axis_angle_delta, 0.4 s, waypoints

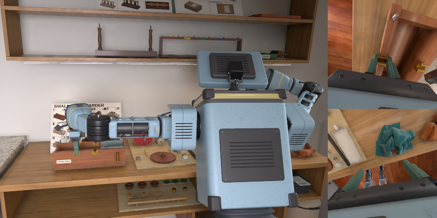R 381 -204 280, 0 0 -100, 0 -100 0, 110. L 294 732 101, 0 0 -100, 100 10 0, 25. Base. Camera -1065 449 654, 96 -11 -24, -11 -99 2

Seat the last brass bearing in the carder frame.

right position: 0.0 0.0 0.0
left position: 0.0 0.0 -0.8; rotation: -0.98 -0.22 -0.02 0.5; gripper: 0.0
base: 0.0 0.0 0.1
